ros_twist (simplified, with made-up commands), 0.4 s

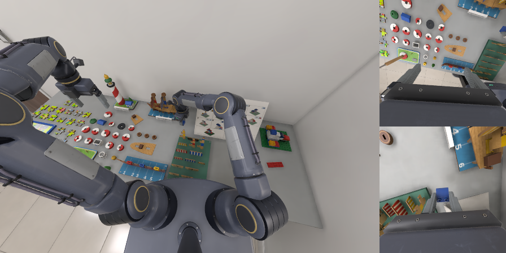R 562 86 101, 1 0 -100, 93 -36 1, 31. L 416 455 397, 0 0 -100, 0 -100 0, 110. Base. Camera 45 6 805, 56 3 -83, 6 -100 0

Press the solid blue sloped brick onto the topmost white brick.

right_twist: {linear: {x: -0.083, y: -0.156, z: 0.097}, angular: {x: 0.00, y: 0.01, z: -0.72}}
right_gripper: {position: 0.000}
left_twist: {linear: {x: 0.000, y: 0.000, z: 0.000}, angular: {x: 0.00, y: 0.00, z: 0.00}}
left_gripper: {position: 0.110}
cmd_vel: {linear: {x: 0.000, y: 0.000}, angular: {z: 0.000}}
